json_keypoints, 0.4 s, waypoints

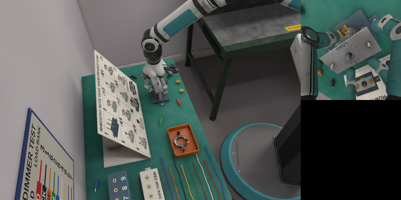R 705 2 79, -4 -1 -100, 93 37 -4, 63, tips 0 -41 147, 59 -19 147, 23 31 147, -22 31 146, -60 -20 146. Camera 555 717 884, 16 -60 -78, -98 -17 -7
{"arm": {"points": [709.1, 3.0, 199.4, 666.3, -13.3, 81.0, 742.9, 17.4, 77.9], "thumb": [0.0, -41.1, 147.0], "index": [59.1, -19.4, 146.8], "middle": [22.7, 30.9, 146.7], "ring": [-22.5, 31.1, 146.5], "little": [-59.6, -19.6, 146.5]}}

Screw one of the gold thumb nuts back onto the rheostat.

{"arm": {"points": [709.2, 3.0, 199.3, 645.8, -21.5, 81.8, 763.5, 25.6, 77.0], "thumb": [0.0, -61.9, 147.0], "index": [74.7, -23.9, 146.9], "middle": [36.6, 49.7, 146.8], "ring": [-36.5, 50.0, 146.7], "little": [-75.1, -24.1, 146.5]}}
